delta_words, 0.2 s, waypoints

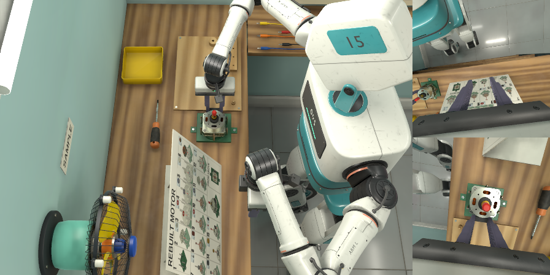R 21 1519 909, 0 100 0, -100 0 1, 35. L 120 1295 473, 0 100 0, -2 0 -100, 51. Base. Camera 1578, 0 89 46, 100 1 0

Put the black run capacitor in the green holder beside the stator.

R away 2 cw 1 close 11 L right 0 B500500500
